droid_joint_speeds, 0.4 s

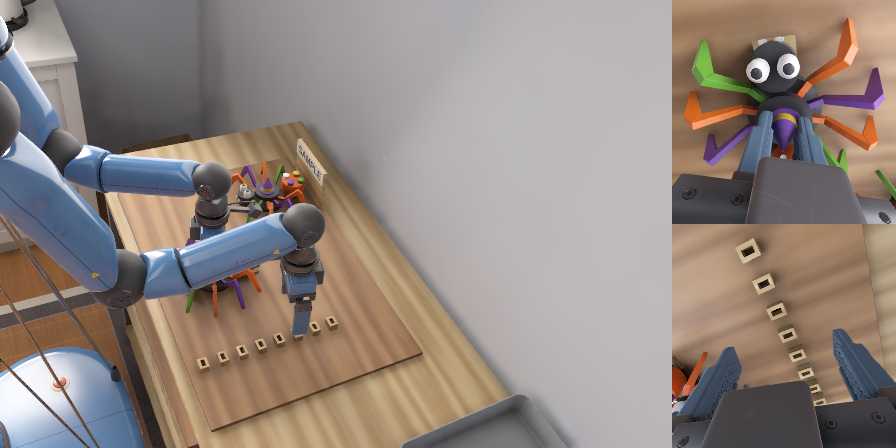R joints 9 17 91 0 -108 4, 532 -284 113, 0 0 -100, -22 -97 0, 94. L joints -38 17 83 0 -99 -161, 444 -65 63, 0 0 -100, 32 95 0, 25. Torso joints 700. Camera 117 -1018 1119, 40 62 -67, 88 -45 12

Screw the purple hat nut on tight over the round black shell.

[0.00, 0.00, 0.00, 0.00, 0.00, 0.00, 0.00, 0.00, 0.00, 0.00, 0.00, 0.00, -0.12, 0.60, 0.000]
